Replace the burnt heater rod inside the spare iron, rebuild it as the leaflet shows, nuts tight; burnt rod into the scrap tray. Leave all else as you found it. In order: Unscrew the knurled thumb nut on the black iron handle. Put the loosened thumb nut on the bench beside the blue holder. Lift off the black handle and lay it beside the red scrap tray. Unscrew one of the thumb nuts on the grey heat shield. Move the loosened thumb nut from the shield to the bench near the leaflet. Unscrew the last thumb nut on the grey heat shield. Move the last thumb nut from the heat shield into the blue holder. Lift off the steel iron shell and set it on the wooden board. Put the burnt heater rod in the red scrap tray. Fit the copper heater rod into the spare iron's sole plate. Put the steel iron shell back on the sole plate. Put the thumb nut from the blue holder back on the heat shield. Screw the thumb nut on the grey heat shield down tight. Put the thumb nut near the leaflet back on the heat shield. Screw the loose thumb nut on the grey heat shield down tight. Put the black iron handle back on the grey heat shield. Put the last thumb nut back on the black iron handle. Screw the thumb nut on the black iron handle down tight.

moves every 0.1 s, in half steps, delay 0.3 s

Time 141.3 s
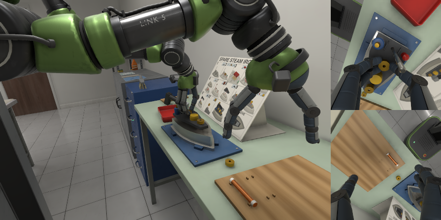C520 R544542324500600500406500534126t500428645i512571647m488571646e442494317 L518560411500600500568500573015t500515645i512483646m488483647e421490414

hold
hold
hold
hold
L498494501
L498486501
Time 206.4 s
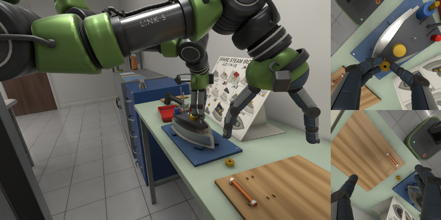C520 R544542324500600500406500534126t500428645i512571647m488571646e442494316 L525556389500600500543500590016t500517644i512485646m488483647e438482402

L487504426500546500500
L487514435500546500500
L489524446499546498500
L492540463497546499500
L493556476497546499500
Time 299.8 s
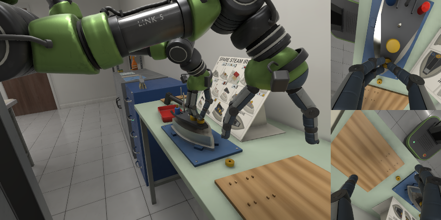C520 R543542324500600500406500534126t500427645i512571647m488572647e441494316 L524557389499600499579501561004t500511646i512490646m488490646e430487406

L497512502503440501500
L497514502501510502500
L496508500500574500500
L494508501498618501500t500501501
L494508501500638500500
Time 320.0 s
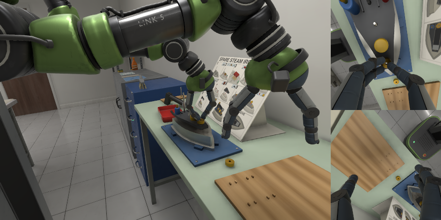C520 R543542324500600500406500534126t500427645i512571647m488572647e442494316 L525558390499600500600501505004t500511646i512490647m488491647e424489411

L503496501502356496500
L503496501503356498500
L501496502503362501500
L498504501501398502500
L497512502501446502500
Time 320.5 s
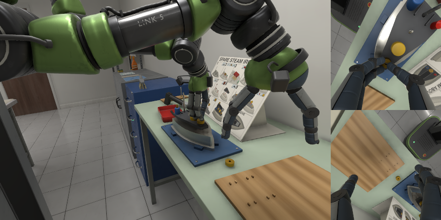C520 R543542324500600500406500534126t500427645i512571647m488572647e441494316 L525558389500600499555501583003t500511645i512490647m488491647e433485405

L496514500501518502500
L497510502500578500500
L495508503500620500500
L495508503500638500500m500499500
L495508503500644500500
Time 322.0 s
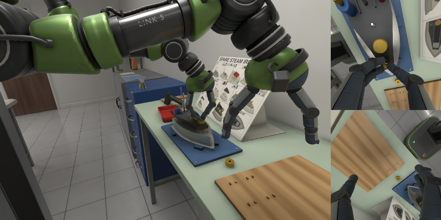C520 R543542324500600500406500534126t500427645i512571647m488572647e442494316 L525558390500600500600500497003t500510646i512490647m488490647e424489411

L502498499501360497500
L503496501501356497500
L501496502502356499500
L499498503503366501500
L497506502503406501500
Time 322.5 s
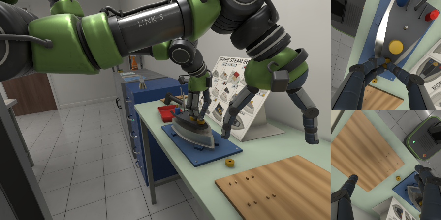C520 R543542324500600500406500534126t500427645i512571647m488572647e441494316 L524558389500600499568501573003t500510645i512490647m488490647e431486406

L497512502501460502500
L497512502501532502500
L497508502500588500500
L495508503500626500500
L495508503500640500500
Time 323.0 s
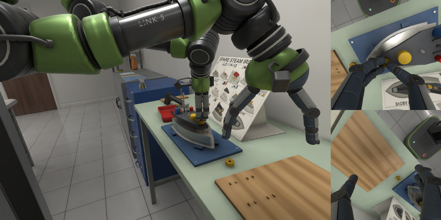C520 R543542324500600500406500534126t500427645i512571647m488572647e441494316 L525559389501600500507500600003t500510645i512490647m488490647e446477400

L495508503502644499500t500501501
L495508503502644499500
L495508503501638497500
L495508503501630497500
L496502505500598496500
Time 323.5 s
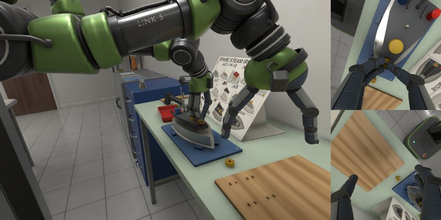C520 R543542324500600500406500534126t500427645i512571647m488572647e442494316 L525559389499600499581501559003t500510645i512490647m488490647e432485405

L498492504
L498490504499524498500
hold
hold
Lt500499500
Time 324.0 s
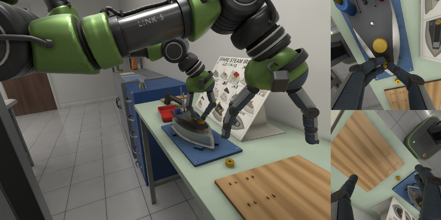C520 R543542324500600500406500534126t500427645i512571647m488572647e442494316 L525558389500600500600500491004t500511646i512490647m488490647e424489411

hold
hold
L497498499500464500500
L497498499500426500500
L497498499500390500500
L500498500500372500500
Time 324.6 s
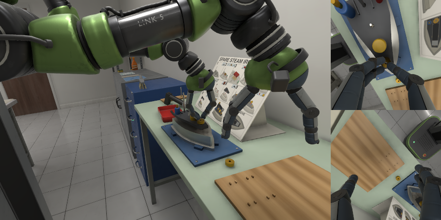C520 R543542324500600500406500534126t500427645i512571647m488572647e441494316 L525558389500600500600500490003t500511646i512490647m488490647e424489411

L500498500502362499500
L503496501502358499500
L501496502503356498500
L501496502502356499500
L499502503503384501500
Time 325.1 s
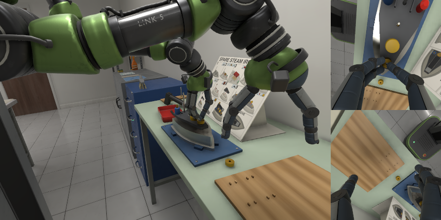C520 R543542324500600500406500534126t500427645i512571647m488572647e441494316 L524558389499600499582502557003t500510646i512490647m488490647e430487407

L497510502503428501500
L497514502501496502500
L496510500501562502500
L494510501500610500500t500501500
L494510501500636500500
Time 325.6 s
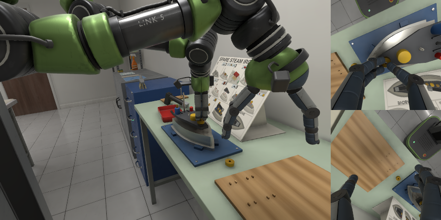C520 R543542324500600500406500534126t500427645i512571647m488572647e441494316 L525559389501600499507500600003t500510646i512490647m488490647e445477400

L494510501500644500500
L495508503500646500500
L495508503500642500500
L495508503501634497500
L495506503500616496500
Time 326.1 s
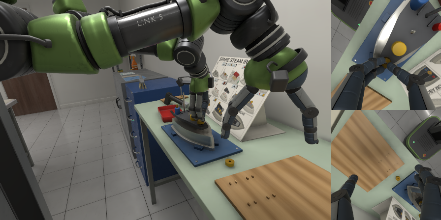C520 R543542324500600500406500534126t500427645i512571647m488572647e442494316 L525559389500600499567501574003t500511645i512491647m488490647e434484404

L495498503500576496500
L497490502499528498500i500500499
L497490502499470498500
L498492501500424500500i500499500
L499494498500390500500i500500501
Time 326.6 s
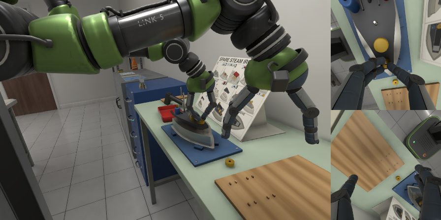C520 R543542324500600500406500534126t500427645i512571647m488572647e442494316 L525559389500600500600500497003t500511645i512491647m488490647e425489411

L501496497500372500500
L500496500501362497500
L503496501501358497500
L501496502502356499500
L501498502503358501500
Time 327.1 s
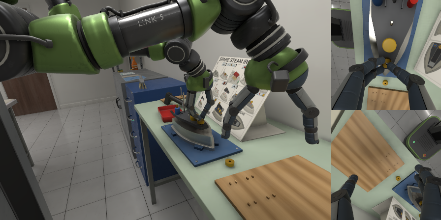C520 R543542324500600500406500534126t500427645i512571647m488572647e441494316 L524558389499600499590502544004t500511646i512490647m488490647e428488408

L498504501503392501500
L497512502503440501500
L495514503501512502500
L494510501501574502500
L494510501500618500500
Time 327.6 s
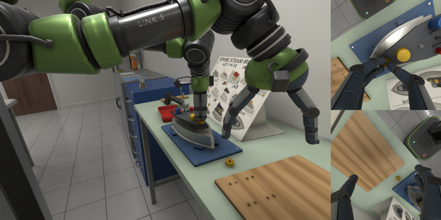C520 R543542324500600500406500534126t500427645i512571647m488572647e441494316 L525558389501600499514501599003t500511646i512491647m488490647e444478400

L494508501500638500500
L495508503500644500500i500499500
L497508502500644500500
L497508502499640498500
L497508499498632497500
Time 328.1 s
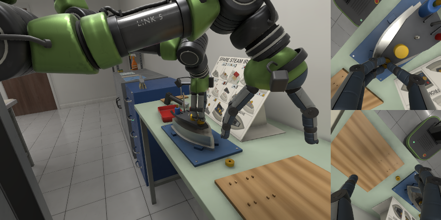C520 R543542324500600500406500534126t500427645i512571647m488572647e441494316 L525559389500600500554500584003t500511645i512491647m488490647e436483403

L498504501500608496500
L498494501500570496500
L498490501500518496500
L498490501499460498500t500502502
L498492501500414500500t500501500
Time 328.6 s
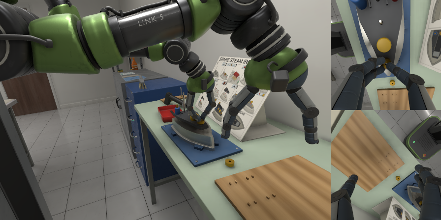C520 R543542324500600500406500534126t500427645i512571647m488572647e442494316 L525559389499600500600501505002t500509645i512490646m488491646e425489410

L500494500500382500500
L500498500499374498500t500499499
L502506499501404497500
L500512500501454497500
L500512500502526499500
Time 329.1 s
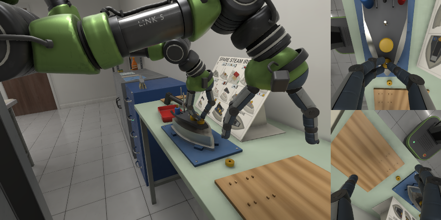C520 R543542324500600500406500534126t500427645i512571647m488572647e441494316 L524558390499600500595501530004t500511646i512490647m488490646e426488409

L496508500500584500500
L496508500500616500500t500501501i500501500
L495508503500624500500
L499502503501600497500
L498494501498562497500
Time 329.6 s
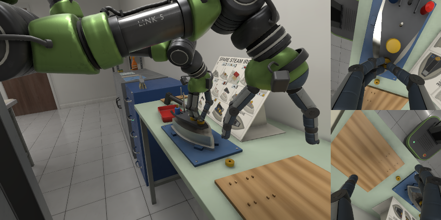C520 R543542324500600500406500534126t500427645i512571647m488572647e441494316 L525559389500600500586501550003t500510645i512490646m488491646e429487407

L498490501
Lt500503501
L498492501499504498500t500501500
L497496499
Lt500499500
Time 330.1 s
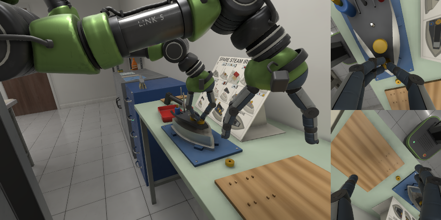C520 R543542324500600500406500534126t500427645i512571647m488572647e442494316 L525558390500600500600500491003t500511646i512491646m488490646e424489411

hold
hold
L498498501500494500500t500501500i500499500
L497498499501464502500t500509500i500491500m500491500
L496498498501428502500t500515500i500485500m500485500
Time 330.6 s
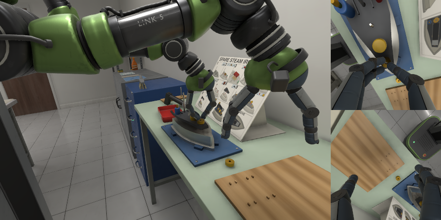C520 R543542324500600500406500534126t500427645i512571647m488572647e441494316 L525558389500600500600500490003t500511646i512491646m488490646e424489411

L496496498500402500500
L499496498502390499500
L500496500502386499500
L502496499502384499500
L500498500502384499500
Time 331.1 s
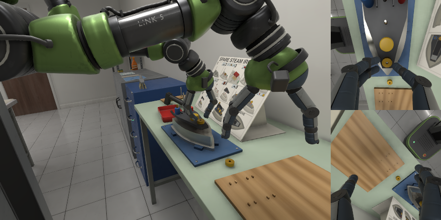C520 R543542324500600500406500534126t500427645i512571647m488572647e441494316 L524558389499600499596501529029t500524646i512478646m488478647e425489409

L500500500502390499500
L499508503502422499500
L499516505502456499500
L499520505
L498518504
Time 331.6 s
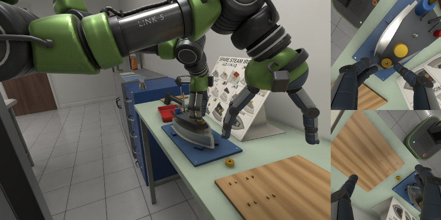C520 R543542324500600500406500534126t500427645i512571647m488572647e441494316 L525558389500600499545501589033t500526646i512476647m488476647e436483403

L497512502
L498506501
hold
hold
hold
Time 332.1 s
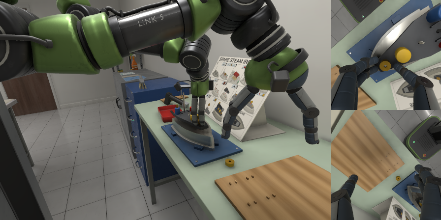C520 R543542324500600500406500534126t500427645i512571647m488572647e441494316 L525562390500600500534500594033t500526646i512476647m488476647e441480401

hold
Lt500494500i500505500m500505500
hold
Lt500494500i500505500m500505500
Lt500494500i500505500m500505500
Lt500494500i500505500m500505500
Lt500499499i500505500m500505500
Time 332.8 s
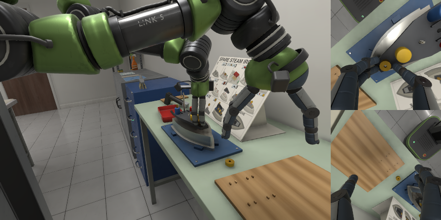C520 R543542324500600500406500534126t500427645i512571647m488572647e441494316 L525562390500600500534500594026t500522646i512479647m488479647e441480401

Lt500500499i500505500m500500499
Lt500490496i500505498m500506498
Lt500475489i500515493m500516493
Lt500464479i500524487m500526488
L498498501500510500500t500463477i500527486m500529486
L499496498500524500500
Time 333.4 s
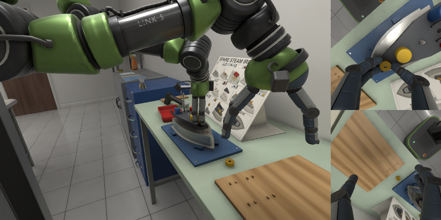C520 R543542324500600500406500534126t500427645i512571647m488572647e441494316 L525562390500600500534500594017t500518646i512485647m488483646e441480401

L499496498500538500500t500465479
L499496498500546500500
L499496498499548498500
L499496498499550498500
L499496498501550497500
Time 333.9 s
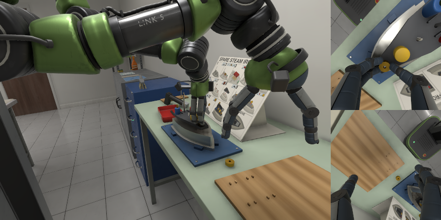C520 R543542324500600500406500534126t500427645i512571647m488572647e441494316 L525562390499600500546500589014t500516644i512486646m488483646e439481402

L501496497501550497500
L500496496502550499500
L500496496500550500500
L500496496499550498500
L500496496499550498500
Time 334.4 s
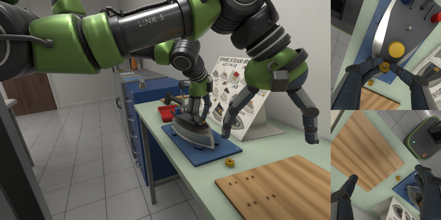C520 R543542324500600500406500534126t500427645i512571647m488572647e441494316 L525562390500600500574500567013t500515644i512486645m488483646e433485405

L498496497499542498500
hold
Lm500530485
Li500521489
hold
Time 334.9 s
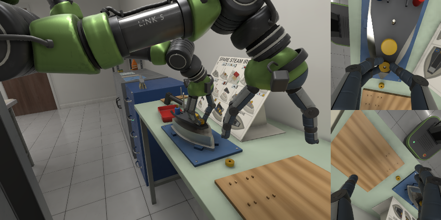C520 R543542324500600500406500534126t500427645i512571647m488572647e441494316 L525562390499600500592500540013t500515644i512488645m488483646e429487407

hold
L499496494499512498500
L499496494500522500500
L499496494500530500500
L499496494500530500500
L499496494499522498500m500531484
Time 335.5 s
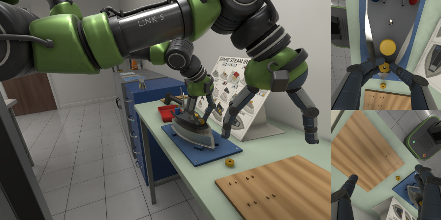C520 R543542324500600500406500534126t500427645i512571647m488572647e441494316 L525562390500600500594500535012t500515644i512489645m488483646e428488408

hold
L497496495499506498500
hold
hold
hold
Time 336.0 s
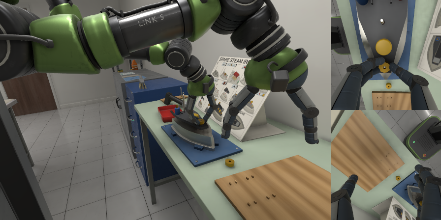C520 R543542324500600500406500534126t500427645i512571647m488572647e441494316 L525562390499600500598500521012t500515644i512489645m488483646e427488409

L497498499500500500500
hold
hold
Lt500466480i500520490m500532483
L498498501500500500500
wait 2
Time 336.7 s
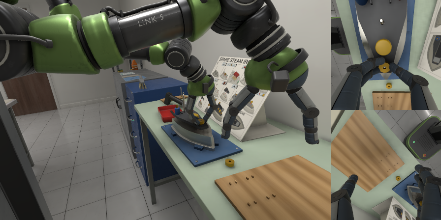C520 R543542324500600500406500534126t500427645i512571647m488572647e441494316 L525562390499600500598501520012t500515644i512490644m488483646e427488409

L497498499
hold
Lt500480491i500511495m500519492
Lt500498500i500501500m500502500
Lt500501500i500499500m500499500
Lt500502500i500498500m500498500
Lt500503499i500497499m500497499
Lt500505500i500492501m500495500
Lt500507500i500489501m500495500
Lt500505501i500488502m500498501
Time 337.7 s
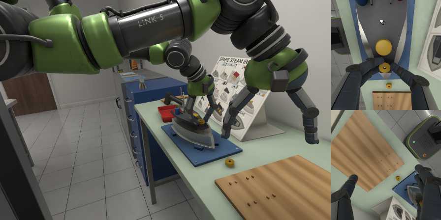C520 R543542324500600500406500534126t500427645i512571647m488572647e441494316 L525562390499600500598501520018t500518645i512487645m488480646e427488409

Li500494501
Li500498501m500501500
Li500501500
hold
hold
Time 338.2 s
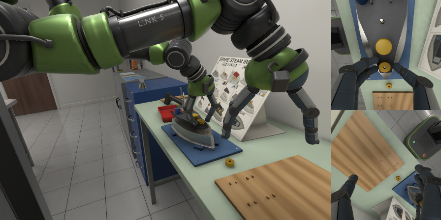C520 R543542324500600500406500534126t500427645i512571647m488572647e441494316 L525562390499600500598501520031t500525646i512476646m488477647e427488409

hold
L497498499499484498500
L496496498499450498500
L495496496500416500500
L496496498502392499500
L497498499502384499500
L498496501502382499500
L498496501502398499500
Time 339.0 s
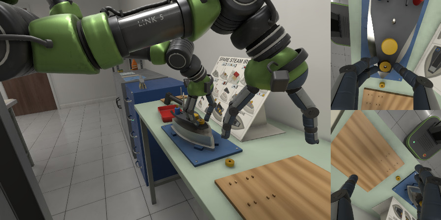C520 R543542324500600500406500534126t500427645i512571647m488572647e441494316 L525562389499600499588501548031t500525646i512476646m488477647e429487408

L498496504503434501500
L498498504503468501500
L497498502
hold
hold
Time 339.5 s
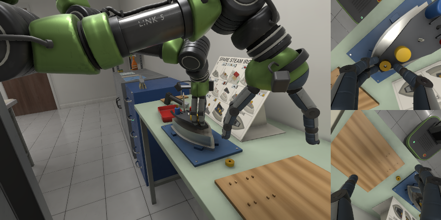C520 R543542324500600500406500534126t500427645i512571647m488572647e441494316 L525562389500600500537500593031t500525646i512476646m488477647e440481402

hold
hold
Lt500495500i500504500m500505500
hold
Lt500495500i500504500m500505500
Lt500495500i500504500m500505500
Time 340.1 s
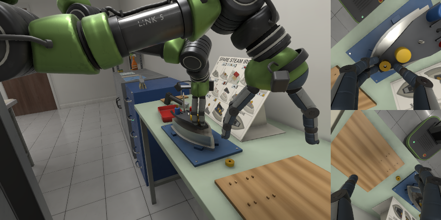C520 R543542324500600500406500534126t500427645i512571647m488572647e441494316 L525562390500600501535500594031t500525646i512476646m488477647e441480401

Lt500495500i500504500m500505500
Lt500499500i500504500m500501500
Li500504500m500500499
Li500504500
Lt500494498i500503499m500506498
Lt500480491i500513494m500517494
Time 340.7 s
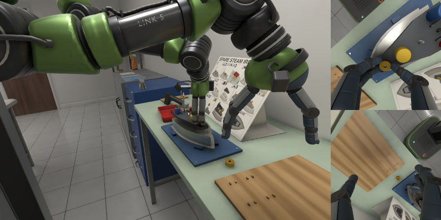C520 R543542324500600500406500534126t500427645i512571647m488572647e441494316 L525562390500600501535500594019t500519646i512484647m488481647e441480401

Lt500472486i500520491m500523491
hold
L498496501499506498500t500471484i500521490m500524489
L497496499499520498500t500469482i500524489m500527488
L497496499500534500500t500466479i500526487m500529486
L497496499500544500500
L497496499500548500500
L499496498500548500500
